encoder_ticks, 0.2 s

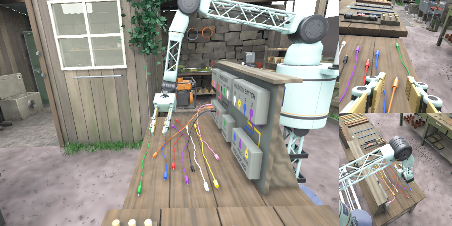R joints 5 72 98 90 60 12, 837 230 98, 15 86 -49, 98 -18 0, 44. Torso joints 331. Camera 757 1141 494, 2 -95 -32, -100 -1 -4
2099,2863,3165,3070,2730,2184,44,331

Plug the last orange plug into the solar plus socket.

2067,2879,3180,3169,2714,2146,44,331
